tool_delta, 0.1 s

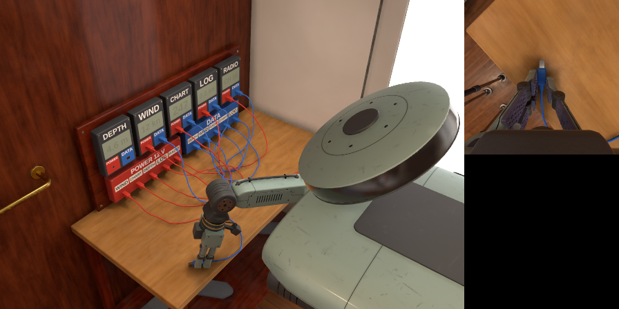R -87 1009 819, -24 97 -5, -21 0 98, 14. Base. Camera 1832, 0 61 80, 100 0 0

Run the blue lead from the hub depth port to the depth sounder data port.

R506506486499500500486
